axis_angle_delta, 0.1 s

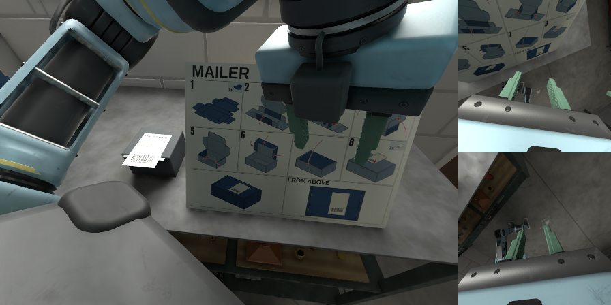R 365 -337 174, 0 1 -100, 0 -100 -1, 38. L 397 51 237, 29 -23 -93, -4 -97 22, 54. Base. Head 37 44. Camera 204 50 373, 57 43 -70, 61 -80 0

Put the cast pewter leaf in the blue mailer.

right position: 0.0 0.0 1.9; rotation: 0.48 -0.84 0.24 0.3
left position: 0.0 0.0 1.9; rotation: 0.58 -0.81 0.08 0.5
base: 0.0 0.0 0.0
